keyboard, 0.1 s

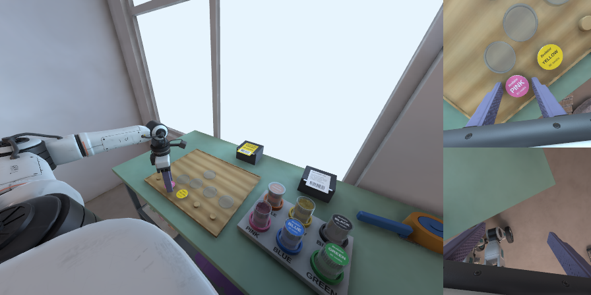R 462 230 -206, 0 100 0, 31 0 -95, 128. L -231 477 479, 0 100 0, 31 0 -95, 60. Base. Camera 503, 0 52 86, 100 0 0

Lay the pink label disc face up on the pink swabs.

L> x17
